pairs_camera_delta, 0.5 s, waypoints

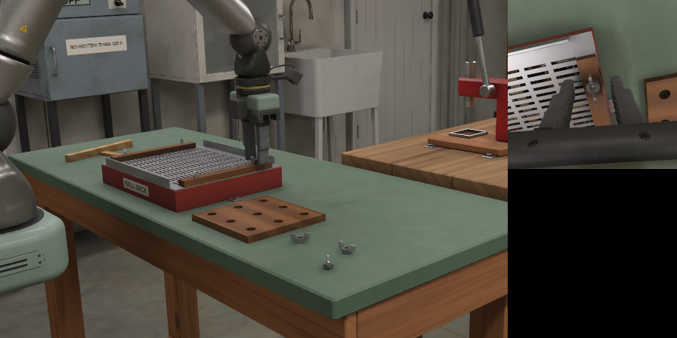R 6 -26 1356, 5 97 24, 50 18 -85, 38. Base. Camera 369, -5 -97 -24

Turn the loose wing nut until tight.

position x=+0 y=+0 z=+0 grip=-38 | base forward=+0 left=+0 turn_left=+0.0
